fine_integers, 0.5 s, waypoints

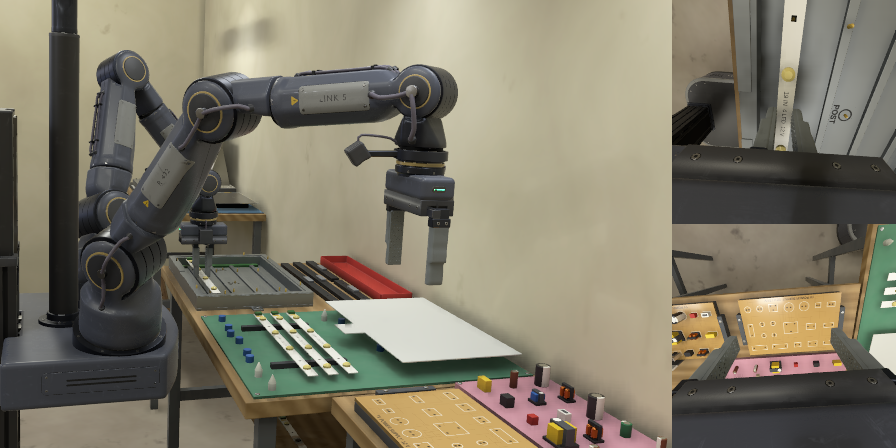R 387 -618 258, 0 0 -100, 0 100 0, 110. L 303 355 32, 0 0 -100, 100 -1 0, 17. Base. Camera -70 -1522 465, 35 92 -15, 94 -35 6
38695,-61768,25817,-14,-31400,-13,11000,30269,35514,3168,-22326,-22088,-9,1673,0,0,0

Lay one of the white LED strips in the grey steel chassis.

38677,-61771,25823,-15,-31411,-2,11000,30175,35537,1433,-22308,-22090,-33,0,-2,2,2
